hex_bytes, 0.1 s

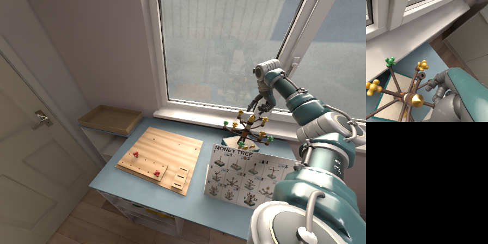R 395 385 551, -32 95 -1, 95 32 -3, 39, tips 15 10 126, 17 85 127, 6 44 88, -10 41 66, -22 39 60. Base. Head -30 40. Camera 1616, 0 64 76, 100 0 0

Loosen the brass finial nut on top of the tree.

8008008008008008000837FF7DF7E881E8287E781091A81E800800800800800800800800800800800
